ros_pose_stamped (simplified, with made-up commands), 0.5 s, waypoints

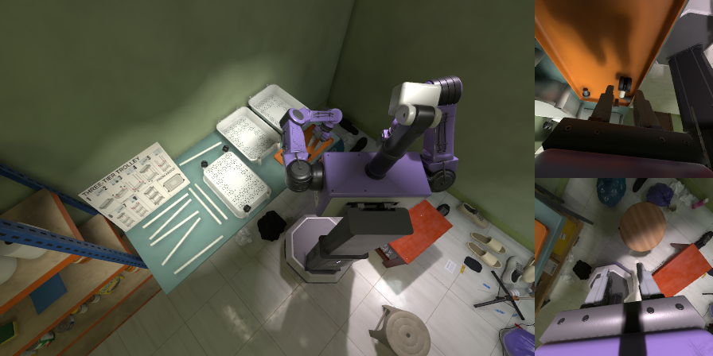R 410 -250 164, 18 0 -98, 0 -100 0, 44. L 453 107 76, -36 40 -84, -75 -67 0, 36. Base. Camera -324 342 1259, 44 2 -90, 1 -100 -2
right_pose: {position: {x: 0.4095, y: -0.2505, z: 0.1636}, orientation: {x: 0.996, y: -0.001, z: 0.088, w: 0.000}}
right_gripper: {position: 0.0443}
left_pose: {position: {x: 0.4534, y: 0.1066, z: 0.0755}, orientation: {x: -0.876, y: 0.391, z: 0.258, w: 0.116}}
left_gripper: {position: 0.0359}
base: {forward: 0.0000, left: 0.0000, turn_left: 0.000}

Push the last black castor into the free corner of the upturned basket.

right_pose: {position: {x: 0.4095, y: -0.2503, z: 0.1637}, orientation: {x: 0.996, y: -0.001, z: 0.088, w: 0.000}}
left_pose: {position: {x: 0.4361, y: 0.1227, z: 0.0388}, orientation: {x: -0.878, y: 0.387, z: 0.259, w: 0.114}}
base: {forward: -0.0001, left: 0.0000, turn_left: 0.001}
